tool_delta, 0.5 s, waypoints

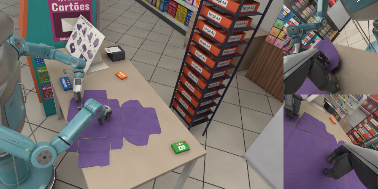R -101 879 786, 1 100 0, 45 0 89, 27, tips 14 26 124, 21 68 125, 4 69 125. L -281 890 947, 3 99 -11, -22 11 97, 29, tips 16 -17 107, 16 -77 108, 6 -44 74. Base. Camera 897, 8 64 76, 99 -13 0

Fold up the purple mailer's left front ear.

R502498519500501500508t506494501i500504502m500500500 L502458490497500500500t500500500i500500500m500500500 B500501500
